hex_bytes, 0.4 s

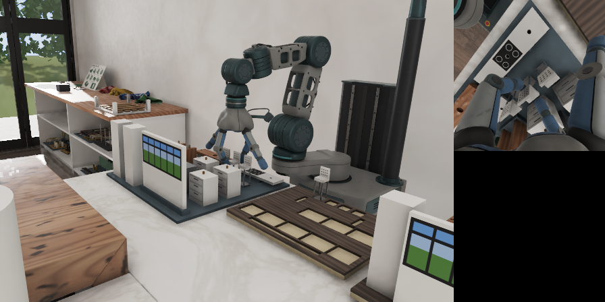R 31 329 1042, 0 100 0, -77 0 -64, 38, tips 0 -28 157, 124 0 138, 0 28 157, -124 0 138. Base. Camera 404, 1 28 96, 100 -3 0

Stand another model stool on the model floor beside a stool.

800800800800800800D5D8008637FB8008008008007BB7FA800800800800800800
